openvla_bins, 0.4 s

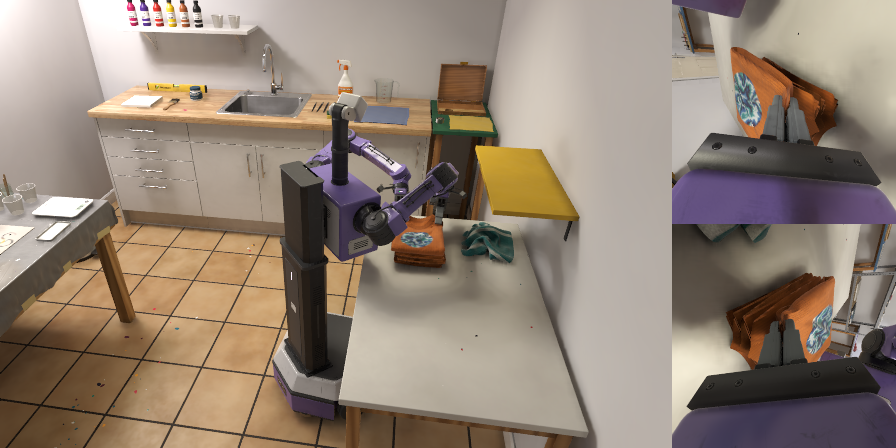R 423 -7 1905, -19 93 -32, -9 -35 -93, 8. L 268 -19 1925, -5 94 -33, 9 34 94, 8. Base. Camera 1094, 0 -85 -53

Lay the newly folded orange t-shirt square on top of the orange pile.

128 129 130 126 127 129 20 128 129 130 127 128 128 21 128 128 128
